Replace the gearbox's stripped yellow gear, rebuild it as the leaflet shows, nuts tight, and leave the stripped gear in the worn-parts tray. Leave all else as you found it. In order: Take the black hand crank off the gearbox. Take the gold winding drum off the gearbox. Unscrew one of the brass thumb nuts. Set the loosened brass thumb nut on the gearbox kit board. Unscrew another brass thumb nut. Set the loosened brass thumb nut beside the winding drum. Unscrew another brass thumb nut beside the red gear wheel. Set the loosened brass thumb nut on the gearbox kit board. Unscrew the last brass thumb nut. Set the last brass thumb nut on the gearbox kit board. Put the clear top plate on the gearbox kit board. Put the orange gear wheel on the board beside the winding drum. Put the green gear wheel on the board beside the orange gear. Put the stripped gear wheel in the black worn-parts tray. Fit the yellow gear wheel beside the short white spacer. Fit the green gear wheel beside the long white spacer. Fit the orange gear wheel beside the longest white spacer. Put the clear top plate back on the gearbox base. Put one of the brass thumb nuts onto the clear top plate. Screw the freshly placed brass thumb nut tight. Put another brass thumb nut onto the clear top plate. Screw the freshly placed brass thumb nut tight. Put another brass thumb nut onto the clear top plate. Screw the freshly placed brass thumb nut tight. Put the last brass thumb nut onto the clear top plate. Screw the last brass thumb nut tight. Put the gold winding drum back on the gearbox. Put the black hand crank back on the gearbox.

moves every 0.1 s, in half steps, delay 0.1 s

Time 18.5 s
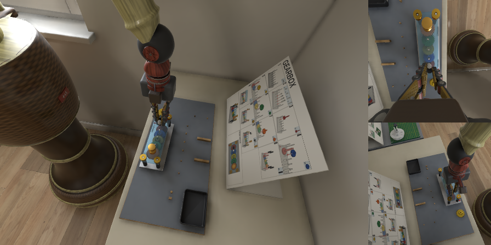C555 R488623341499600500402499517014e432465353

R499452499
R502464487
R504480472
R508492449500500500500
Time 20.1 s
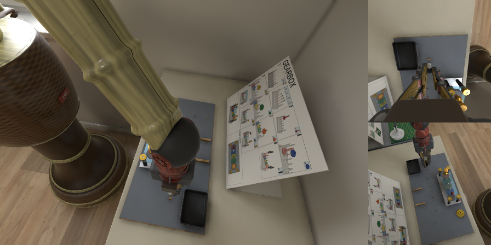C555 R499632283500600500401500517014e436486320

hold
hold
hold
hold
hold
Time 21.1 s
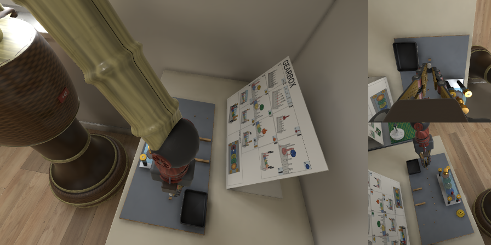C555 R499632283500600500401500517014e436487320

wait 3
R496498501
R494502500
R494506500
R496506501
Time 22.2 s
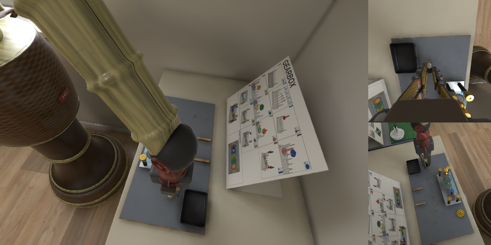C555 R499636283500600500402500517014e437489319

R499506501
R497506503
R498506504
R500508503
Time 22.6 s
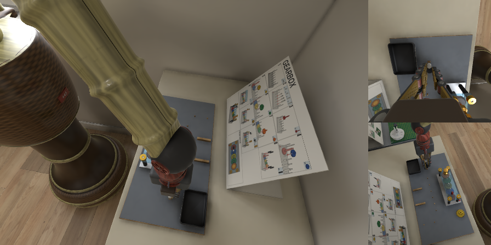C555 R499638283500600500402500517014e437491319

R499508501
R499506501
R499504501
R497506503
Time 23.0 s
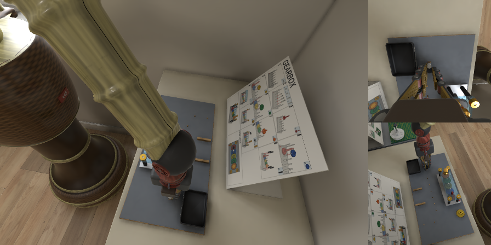C555 R499640283500600500402500517014e438492319

R497508503
R497508503
R499506501
hold
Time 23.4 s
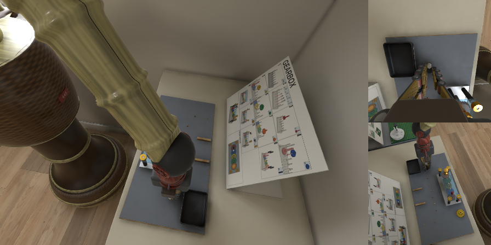C555 R499643283500600500401500517014e438494318

hold
R497496503500500500515
R497496503500500500514
hold
hold
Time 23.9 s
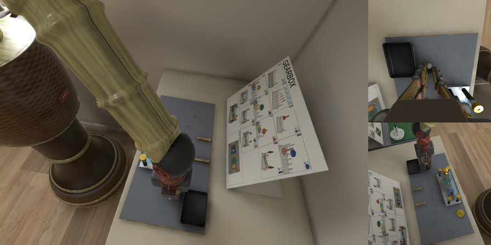C555 R499643283500600500402500517020e438494318

R499496501
hold
hold
hold
R499486501
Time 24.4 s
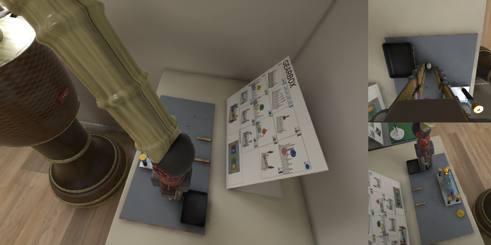C555 R499643283500600500402500517029e439494318

R499472501
R499452501
R497438505500500500508
R494428514
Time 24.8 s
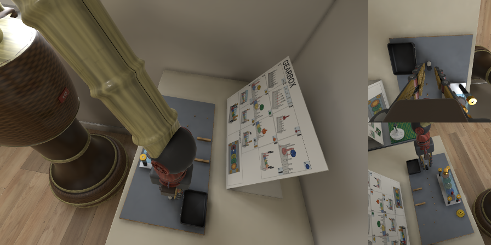C555 R499634283500600500402500517028e436487320

R484428525
R474430542
R464436562
R455454578
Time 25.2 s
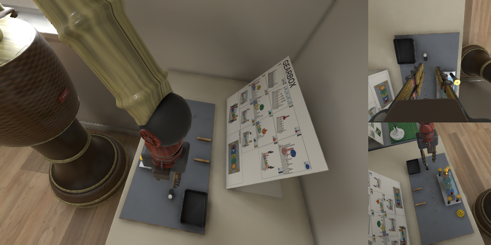C555 R494620292500600499402500517036e430473326

R449472586
R452486578
R461494564
R473498545
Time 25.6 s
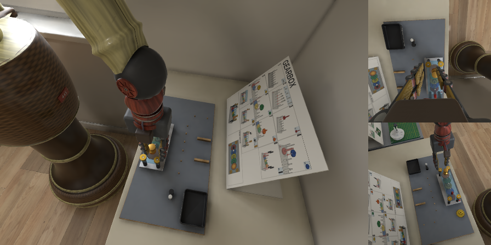C555 R484616308500600499402500517036e425464335

R484498527
R491496511
hold
hold
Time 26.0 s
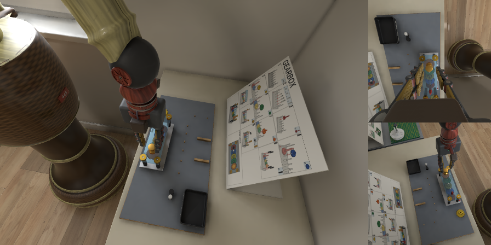C555 R482616311500600500402500517036e424462337

hold
hold
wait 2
R500504503
R503510503500498500500
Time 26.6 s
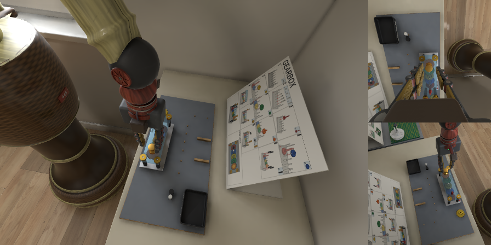C555 R482617311500600500402500517036e425463337

R501520504
R500524503
R497522503
R499514501499500499478
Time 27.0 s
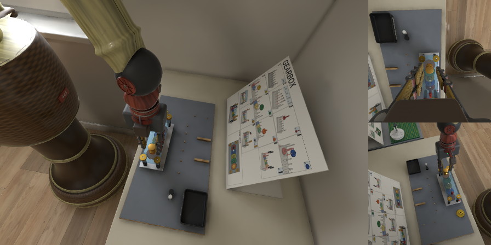C555 R482622312499600500401499516036e427467336

hold
R497498500
hold
hold
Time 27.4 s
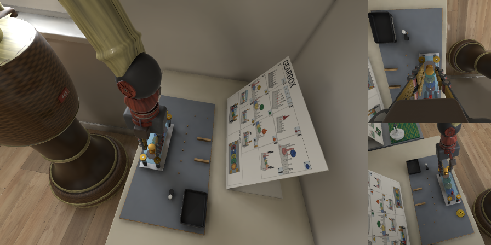C555 R482623312500600499401500516024e428467336

hold
hold
hold
R499498501500500500490
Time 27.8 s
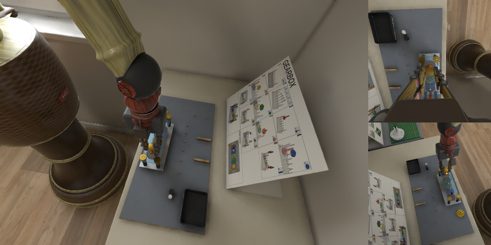C555 R482623312500600499401500516022e428467336

hold
hold
hold
hold
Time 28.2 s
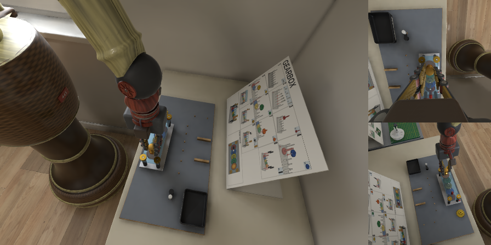C555 R482623312500600500401500516022e428467336

hold
R499488501
R499476501
R499460501
R497452497
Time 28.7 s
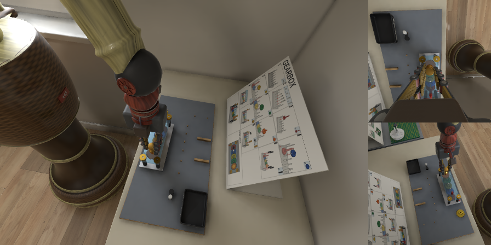C555 R483619312500600499401500516022e426464337

R495464480
R494482460
R495504437
R496522426
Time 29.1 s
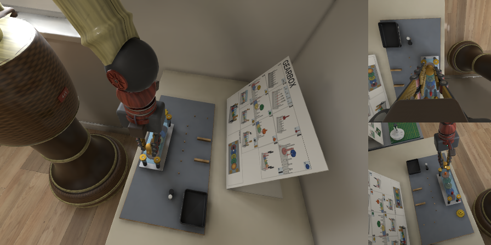C555 R482615303500600500401500516022e424463333

R493540439
R494554463
R495564486499500499500
R496570498
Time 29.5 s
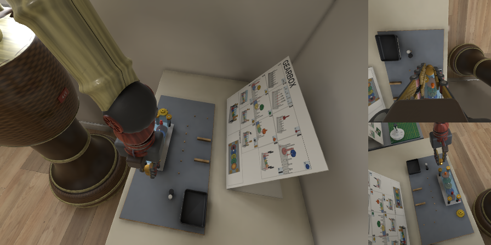C555 R481627293499600501401499517022e427473325

R497566503
R498554504
R498536504
R497520503
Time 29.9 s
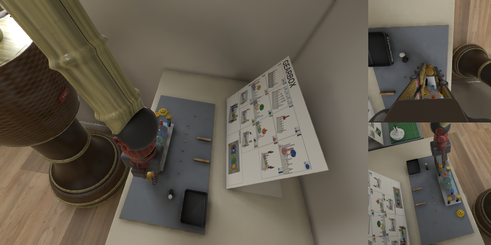C555 R481639294499600500401499516022e432482322

R497506503
hold
hold
R499498501500500500515
hold
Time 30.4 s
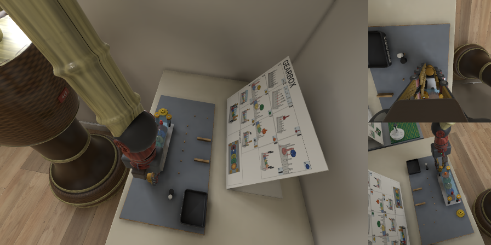C555 R481640294500600500401500516022e432483322

hold
hold
hold
hold
hold
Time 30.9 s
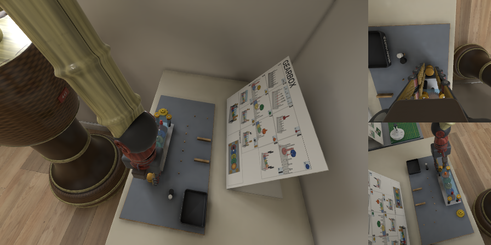C555 R481641293500600500401500516036e432483322

hold
hold
hold
R499486501
R499474501
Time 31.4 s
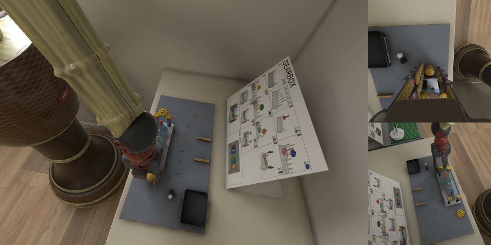C555 R481640293500600500401500516037e432482322

R499454501
R497440503500502500492
R501432504500510500500
R500438508500522500500
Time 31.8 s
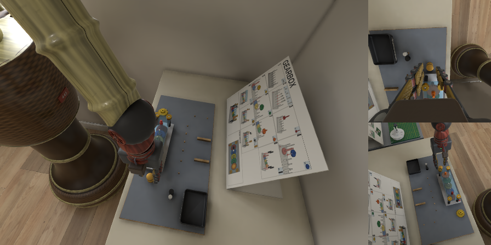C555 R481629294500600500402500520037e428474325

R504454513500552500500
R509470519501584501500
R514484528500600503500
R518494532499604501500
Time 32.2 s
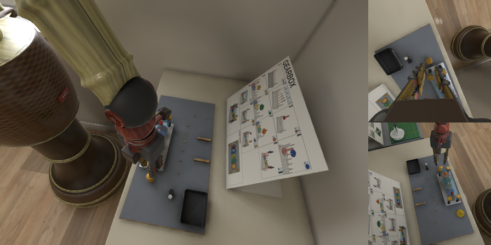C555 R483622297500600500427500568029e427470328

R517498533500604500500
R513496529500602500500
R507494520499584499500
R505496512499558499500
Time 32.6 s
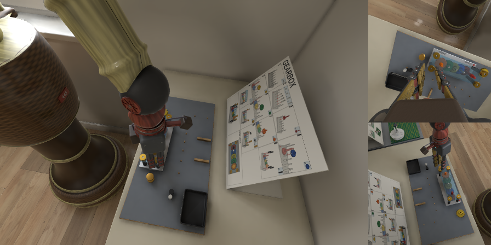C555 R487622303500600500491500600029e428470332

R501498507500530500500
hold
R499496501
hold
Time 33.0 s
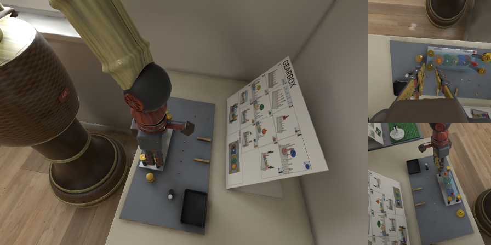C555 R487622304500600500504500600029e429470332

hold
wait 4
R497502503
R497508503500502500500
R496518501
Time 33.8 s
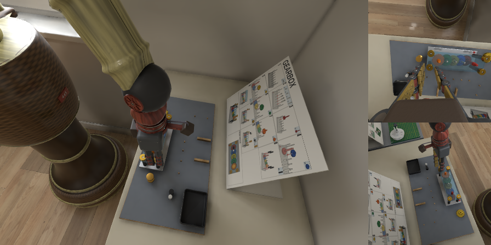C555 R487623304499600500505500600029e429471332

R496522501
R497520503
R499512501499500499486
hold
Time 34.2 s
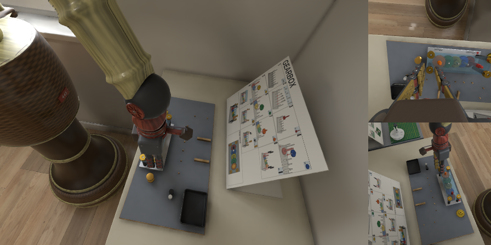C555 R487628304500600500505500600029e431474331

R497498503
hold
hold
hold
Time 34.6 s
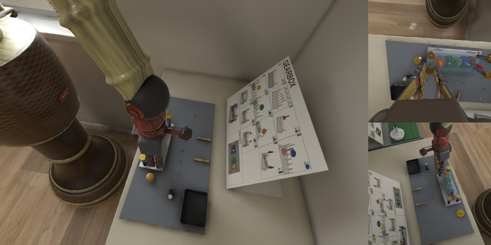C555 R487628304500600500505500600021e431474331

hold
R499496501500500500492
hold
hold
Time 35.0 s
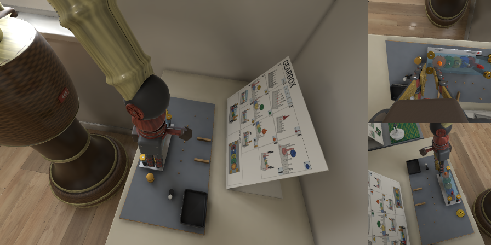C555 R487628304500600500505500600020e431474331

R499496501500450500500
R499496501500400500500
R499496501501382499500
R499496501503382500506
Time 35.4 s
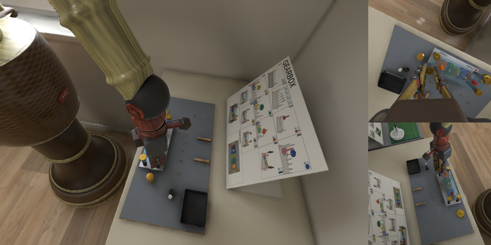C555 R487628304500600500448500586020e431474331

R499496501501382501500
R497496503500382500500
R498496504501382499500
R498496504503382500500
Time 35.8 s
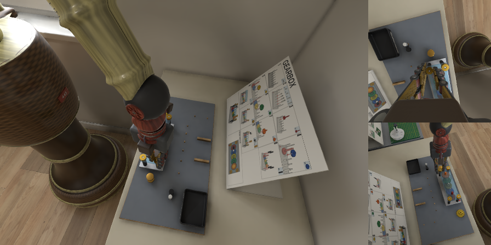C555 R487628304500600500401500514021e431474331

R497496503500380500500
R497496503500380500514
R497496503500382500508
R499496501500398500500
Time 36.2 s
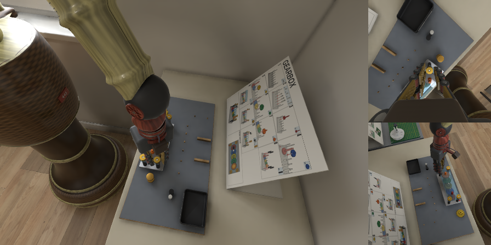C555 R487628304500600500428500431031e431474331

R499496501500480500500
R499496501500570500500
R499496501500612500500
R497496503500620500500
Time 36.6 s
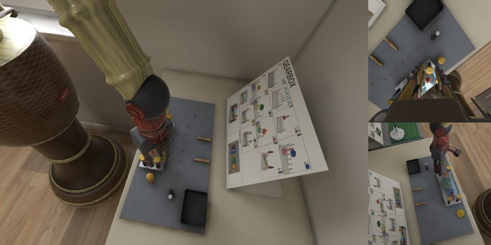C555 R487628304500600500411500453029e431474331

R497496503500620500500
R497496503500618500500
R499498501499618501500
R499498501499618501500
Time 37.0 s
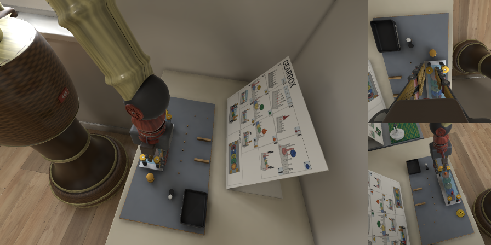C555 R487628304500600500409500540029e431474331

R499496501499618499500
R499496501499618499489
R497496503500618500500
R497496503500602500500
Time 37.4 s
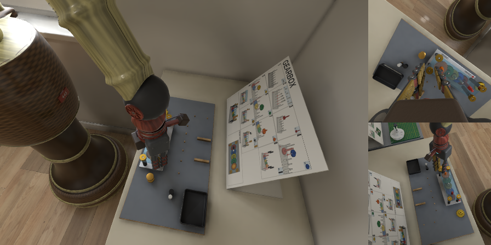C555 R487628304500600500474500597028e430474331

R499496501500520500500
R499496501500430500500
R499496501500388500500
R499496501500382500500
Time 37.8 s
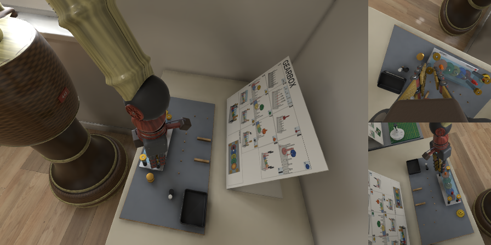C555 R487628304500600500448500586021e430474331

R499496501500382500496
R497496503501382499500
R497496503501380499500
R497496503500380500500
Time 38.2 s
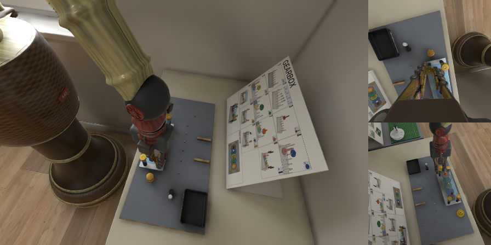C555 R487628304500600500401500513021e430474331

R497496503500382500500
R497496503500382500514
R497496503500382500508
R497496503501398501500
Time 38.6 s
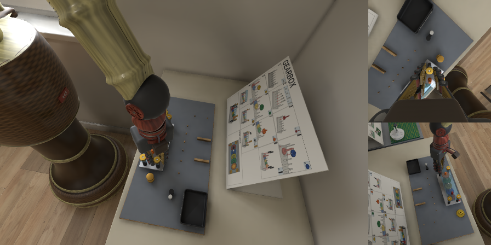C555 R487628304500600499428500431020e430474331

R497496503501480501500
R497496503500570500500
R499496501499612499500
R499498501500618500500
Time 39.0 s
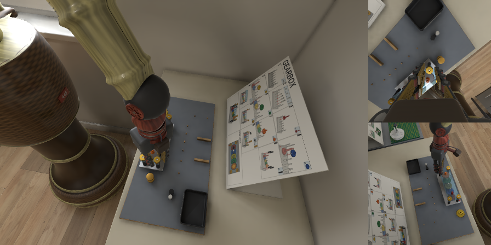C555 R487628304500600500411500454029e430474331

R499496501500618500500
R499496501500620500500
R497496503499620501500
R497496503499618501500
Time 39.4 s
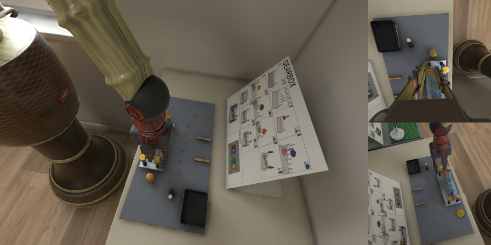C555 R486628304499600500409499541029e430474331

R500496503499618499500
R500496503499618499489
R499496501500618500500
R499496501500602500500
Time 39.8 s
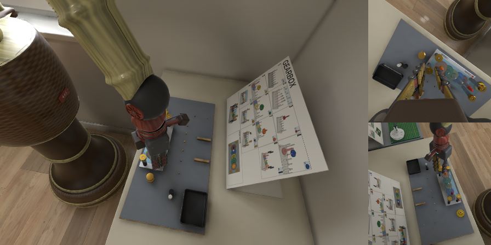C555 R487628304500600500474500597029e430474331

R499496501500520500500
R497496503500430500500
R499496501500388500500
R497496503500382500500
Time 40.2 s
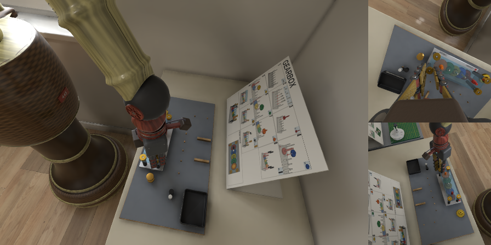C555 R487628304500600500449500586021e430474331

R497496503500382500495
R497496503501380499500
R497496503501380499500
R497496503500382500500
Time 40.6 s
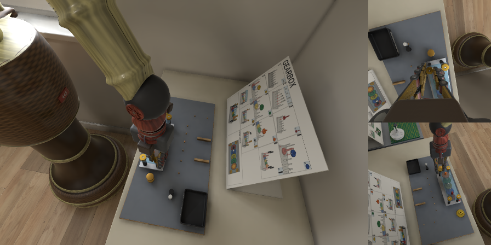C555 R487628304500600500401500513021e430474331

R497496503500382500500
R497496503501382501514
R497496503501382501508
R497496503500398500500
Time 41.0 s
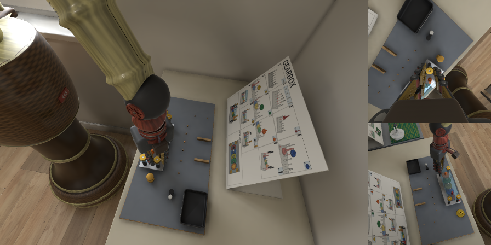C555 R487628304500600500428500431022e430474331

R497496503500480500500
R499496501500570500500
R499496501500612500500
R499498501500618500500
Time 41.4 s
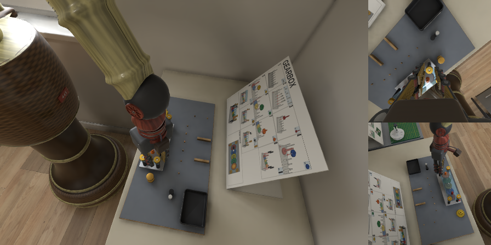C555 R487628304500600500411500454029e430474331

R499496501500618500500
R499496501499618501500
R499496501497620500500
R500496503499620499500
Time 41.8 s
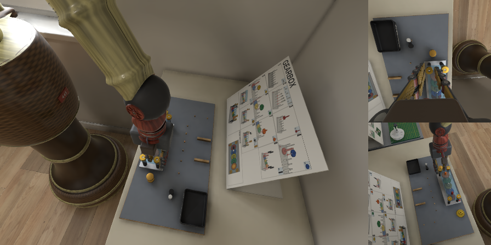C555 R487628304500600500409500540029e430474331

R498496504500618500500
R497496503500618500489
R499498501499618501500
R499496501499610501500
